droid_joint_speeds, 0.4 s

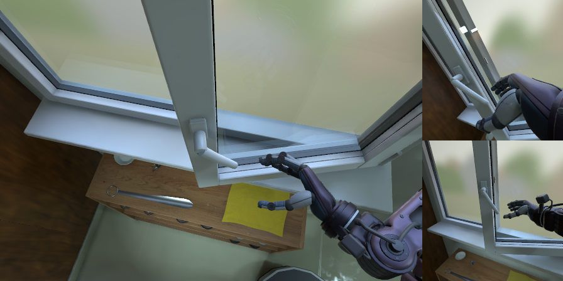R joints 15 120 23 134 58 -81 156, 425 -326 1553, 94 9 -32, 14 -98 13, 64, tips 13 1 104, 18 78 105, 3 78 105, -10 79 102, -23 79 90. Torso joints 874. Camera 471 -182 2023, 13 -39 -91, -97 -23 -4

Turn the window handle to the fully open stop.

[-0.02, 0.06, -0.07, -0.21, 0.04, 0.19, -0.11, 0.36, 0.000, 0.016, 0.000, 0.000, -0.017, -0.001, 0.000, -0.014, 0.000, 0.000, -0.010, 0.000, 0.001, -0.015, 0.005, -0.003]
